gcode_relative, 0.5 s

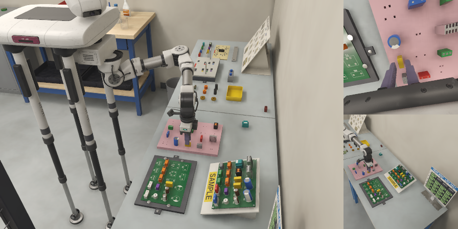R 666 -189 38, 1 0 -100, 0 100 0, 22. Base. Camera 885 -1240 952, -22 78 -58, 97 24 -4

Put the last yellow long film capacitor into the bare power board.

G91 G1 X0.0 Y0.1 Z-20.9 A0.0 B0.0 C0.0 S7.2
